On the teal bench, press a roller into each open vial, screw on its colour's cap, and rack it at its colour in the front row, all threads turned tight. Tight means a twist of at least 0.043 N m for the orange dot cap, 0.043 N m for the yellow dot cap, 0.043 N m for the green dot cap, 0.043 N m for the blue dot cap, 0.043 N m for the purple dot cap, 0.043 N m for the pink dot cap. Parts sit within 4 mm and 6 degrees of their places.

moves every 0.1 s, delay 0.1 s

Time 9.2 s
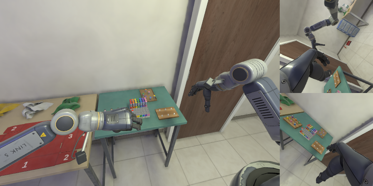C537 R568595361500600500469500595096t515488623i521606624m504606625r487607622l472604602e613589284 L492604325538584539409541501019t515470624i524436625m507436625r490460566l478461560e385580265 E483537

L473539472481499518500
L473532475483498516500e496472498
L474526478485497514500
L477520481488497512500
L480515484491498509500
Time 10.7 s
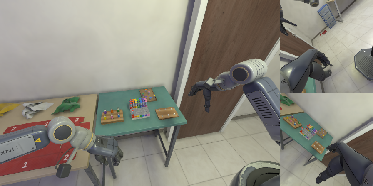C537 R569595361500600500469500595096t515488623i521606624m504606625r487607622l472604602e613589284 L471628306500600500401500486019t515470624i524436625m507436625r490460566l478461560e382560263 E483537

B519489497
L500501502 B526485497
B532482496
B538479495
B543475494
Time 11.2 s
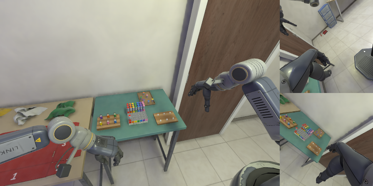C537 R568595361500600500469500595096t515488623i521606624m504606625r487607622l472604602e612589282 L471628307500600500401500486019t515470624i524436625m507436625r490460566l478461560e382561261 E483537

B547473493
B551471492
B554469492
B556468492
B557467492
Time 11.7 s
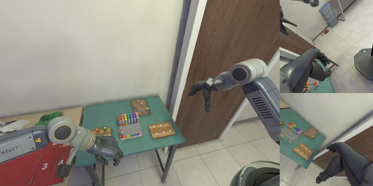C537 R568595361500600500469500595096t515488623i521606624m504606625r487607622l472604602e612589281 L471628306500600500401500486019t515470624i524436625m507436625r490460566l478461560e382561260 E483537

B557467492
B557468492
B555469492
B553469492
B550471493
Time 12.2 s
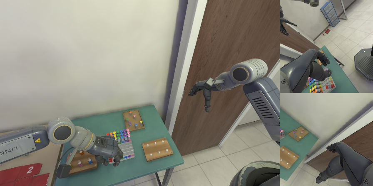C537 R569595361500600499469500595096t515488623i521606624m504606625r487607622l472604602e612589280 L471628306500600499401500486019t515470624i524436625m507436625r490460566l478461560e381560259 E483537

B547473494
B542476494
B537479494
B531483495
B525486497
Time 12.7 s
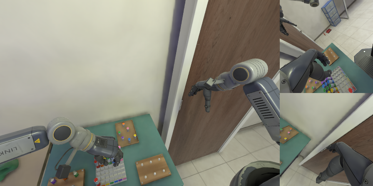C537 R568596360500600499469501595096t515488623i521606624m504606625r487607622l472604602e613588282 L471628305500600499401500486019t515470624i524436625m507436625r490460566l478461560e382560261 E483537

B518490498
B511493498
hold
hold
hold
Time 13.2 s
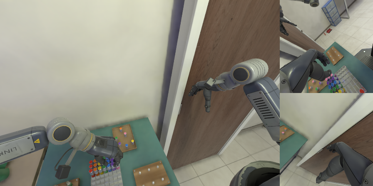C537 R568595360500600499469500595096t515488623i521606624m504606625r487607622l472604602e613588282 L471628305500600499401500486019t515470624i524436625m507436625r490460566l478461560e382560262 E483537

hold
hold
hold
hold
hold
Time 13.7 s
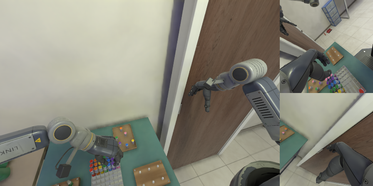C537 R568595361500600499469500595096t515488623i521606624m504606625r487607622l472604602e613589284 L471628306500600500401500486019t515470624i524436625m507436625r490460566l478461560e382561263 E483537

hold
hold
E502502
E519517
E547543
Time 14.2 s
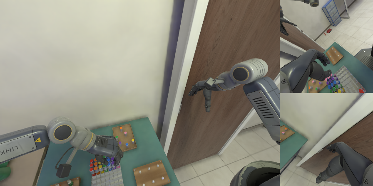C537 R569595361500600500470500595096t515488623i521606624m504606625r487607622l472604602e613589284 L471628306500600500401500486019t515470624i524436625m507436625r490460566l478461560e382560263 E483537

E574569
E586580
E575570
hold
hold
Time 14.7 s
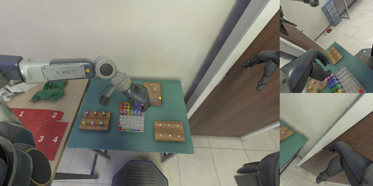C556 R612589331500600500506500600096t515488623i521606624m504606625r487607622l472604602e625582243 L501621315500600500403500523019t515470624i524436625m507436625r490460566l478461560e403554307 E504556

hold
hold
hold
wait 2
L506507495500504500500
L514517490500508500500
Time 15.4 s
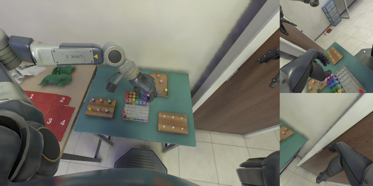C559 R616588326500600500511500599096t515488623i521606624m504606625r487607622l472604602e625581238 L505621316500600500404500528019t515470624i524436625m507436625r490460566l478461560e406553312 E507559

L522527485500511500500
L529533481500514500500
L532536479501517500500
L531536479501517499500
L531536479500516499500
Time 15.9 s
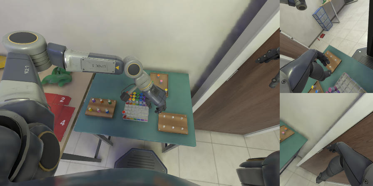C559 R616588326500600500511500599096t515488623i521606624m504606625r487607622l472604602e625581237 L516633309500600499411500546019t515470624i524436625m507436625r490460566l478461560e422563321 E507559

L529537480500516500500
L525537483501514500500
L519536487501510499500
L510529492500506499500
L502520497
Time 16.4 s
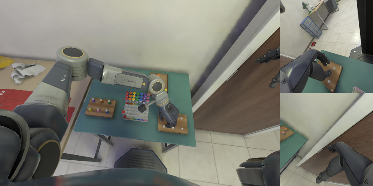C559 R616588326500600500511500599096t515488623i521606624m504606625r487607622l472604602e625581237 L533656299499600500429500570019t515470624i524436625m507436625r490460566l478461560e444579323 E507559

L499510499
hold
hold
hold
hold
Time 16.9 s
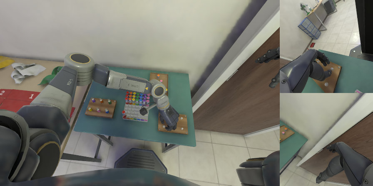C559 R616588326500600500511500599096t515488623i521606624m504606625r487607622l472604602e625581238 L534662298500600500430500572019t515470624i524436625m507436625r490460566l478461560e446582322 E507559

hold
L499499500
L499499501
hold
hold
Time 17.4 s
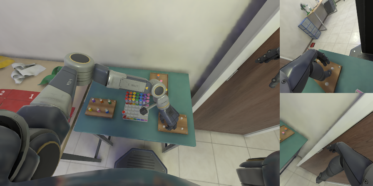C559 R616588326500600500511500599096t515488623i521606624m504606625r487607622l472604602e625581238 L534662299500600500430500572019t515470624i524436625m507436625r490460566l478461560e446582322 E507559

hold
L498506498
L497513497
L498515497
L499513498
L499508499
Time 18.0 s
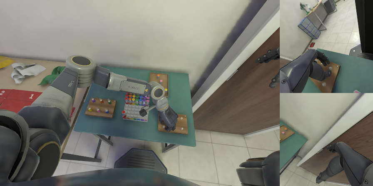C559 R616588326500600500511500599096t515488623i521606624m504606625r487607622l472604602e625581238 L533665298500600500430500572019t515470624i524436625m507436625r490460566l478461560e447585321 E507559

L499504499t500496500i500503500m500504500
L499502499t500495500i500504500
Lt500495500i500504500m500505500
L499500499t500496500i500504500m500505500
Lt500496500i500504500m500505500
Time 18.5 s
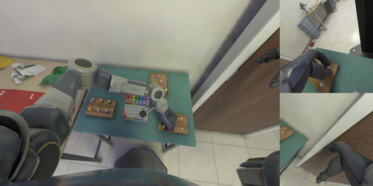C559 R616588326500600500511500599096t515488623i521606624m504606625r487607622l472604602e625581238 L533669298500600500430500572012t515466624i524439625m507439625r490460566l478461560e447587321 E507559

Lt500496500i500504500m500505500
Lt500495500i500505500m500505500
L499499499t499500500i500505500m499500500
L498493499i500505500
L496484500500499499500t500494498i499501499m499503498e492494502
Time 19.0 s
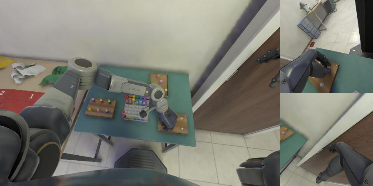C559 R616588326500600500511500599096t515488623i521606624m504606625r487607622l472604602e625581238 L533669298500600500430500572004t515464625i524445626m507445626r490460566l478461560e447586321 E507559

L485473502500496497500t501488497i499502499m500506498r500499498l501500498e474489502
L472466506500493495500t502489497i499501499m500505499r500500497
L462465508499491493500i499504498r500500497l501500497
L457467509499490492500t501490497m500506498r500500497
L455469509498489492500t500489497i498506498m500506497r500500497l501500497
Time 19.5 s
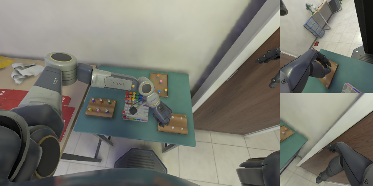C559 R616588326500600500511500599096t515488623i521606624m504606625r487607622l472604602e625581237 L523655301507600500424505565002t516462625i524445626m506445626r490460564l479461558e429580320 E507559

L455472509498489492500t501488496m500507497r500500497
L452482510497488492500t501487496r500500497l500500498
L449491512496487491500r500500497l500500498e442513443
L447497512496487491500i499507497l500500498e451518436
L446500512496488491500
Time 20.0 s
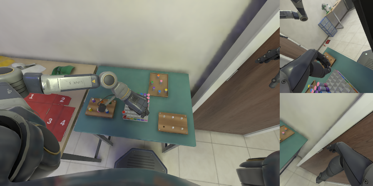C559 R616588326499600500511500599096t515488623i521606624m504606625r487607622l472604602e625581237 L499643306524597499414521546002t516462625i523445626m507446626r490460560l479461554e395579298 E507559

L446501512495488491500t500488495m499507496r500499498l500499498
L447501512494487491500
L448501513494487491500
L448503512494488491500t500487496i499505498m499506497r499499499l500499499
L449509512494489491500e500513469
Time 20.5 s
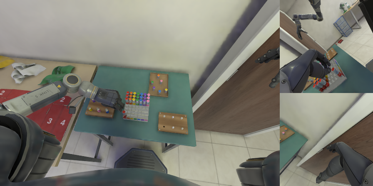C559 R616588326500600500511500599096t515488623i521606624m504606625r487607622l472604602e625581238 L471642313541591498411541522001t516462624i524445625m507447625r491459557l479460552e381586266 E507559

L453515511494490492500e504515479
L467517507495493495500r500498499l500499500
L482515503497496498500
L493510501
L498503500500500500500t499491497i498504499m500504498
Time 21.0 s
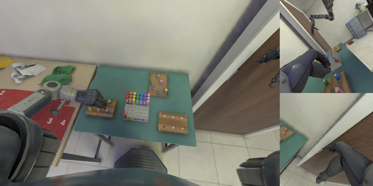C559 R616588326500600500511500599096t515488623i521606624m504606625r487607622l472604602e626581238 L451648317553585498415553505001t516462625i524445625m506447625r490458556l478458551e383592256 E507559

hold
hold
Li499505498r500500501
hold
L500502499
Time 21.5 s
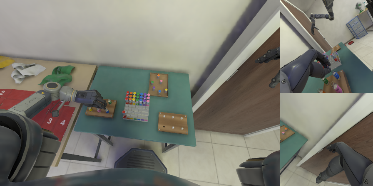C559 R616588326500600500511500599096t515488623i521606624m504606625r487607622l472604602e625581238 L450650318553585498415553504002t516462625i523445626m506446625r490457556l478458551e383592256 E507559

L500507499
L500509499
L499506499
L498503499
L498502499
